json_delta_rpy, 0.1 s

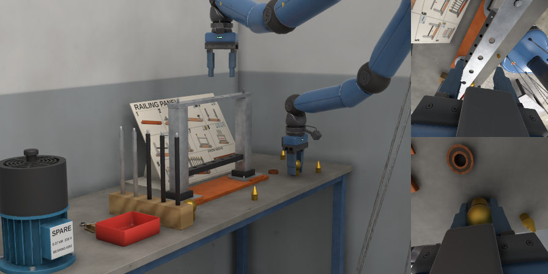R 562 -321 20, 0 -1 -100, 2 -100 1, 39. L 672 -46 362, -2 4 -100, -93 -36 0, 56. Base. Camera -434 1479 483, 60 -78 -17, -79 -61 -1

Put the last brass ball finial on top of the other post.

{"right": {"position": {"x": -0.3, "y": 0.8, "z": 14.2}, "rotation": {"roll": 0.0, "pitch": -0.3, "yaw": 0.0}, "grip": 0.00}, "left": {"position": {"x": -1.3, "y": 12.6, "z": -2.1}, "rotation": {"roll": -2.3, "pitch": -1.2, "yaw": 5.6}, "grip": 0.68}}
